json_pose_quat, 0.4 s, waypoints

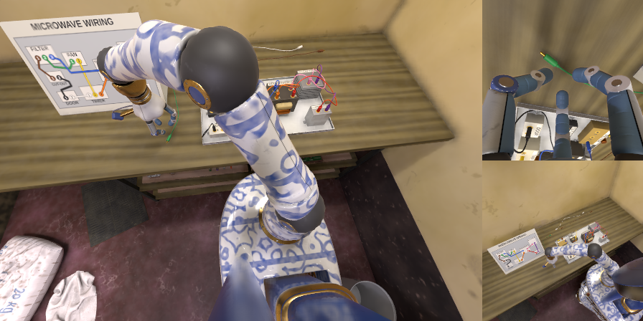R 407 368 913, 6 -3 -100, 98 -18 6, 29, tips 0 -23 146, 20 11 146, -19 11 146. Base. Head -7 66. Camera -1 144 1455, 41 -5 -91, -12 -99 0
{"arm": {"position": [0.407, 0.368, 0.913], "rotation": [0.029, 0.769, 0.638, 0.015], "gripper": 0.029, "thumb": [0.000, -0.023, 0.146], "index": [0.020, 0.011, 0.146], "middle": [-0.019, 0.011, 0.146]}, "base": [0.000, 0.000, 0.000], "head": [-0.120, 1.149]}

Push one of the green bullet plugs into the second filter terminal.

{"arm": {"position": [0.408, 0.367, 0.898], "rotation": [0.015, 0.829, 0.559, 0.009], "thumb": [0.000, -0.023, 0.147], "middle": [-0.020, 0.011, 0.146]}}
